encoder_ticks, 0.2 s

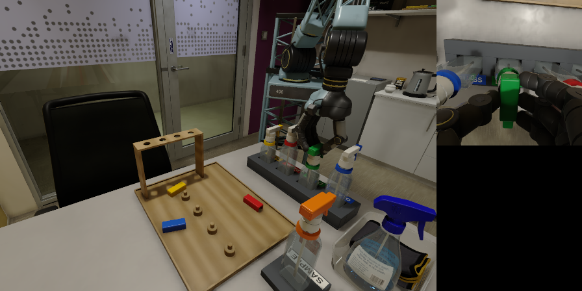R joints -28 30 -21 112 16 43 122, 645 113 192, -3 0 -100, -57 -82 2, 18, tips 0 -22 175, 30 20 177, 0 20 177, -30 20 178. Torso joints 486. Base. Camera 1329 19 508, -84 -29 -47, -33 94 2
1733,2389,1809,3319,2225,2533,3436,18,0,-22,175,30,20,177,0,20,177,-30,20,178,486,0,0,2048

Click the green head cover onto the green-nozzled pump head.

1737,2400,1813,3320,2230,2524,3432,3,0,0,166,30,7,173,0,9,174,-30,5,173,486,0,0,2048
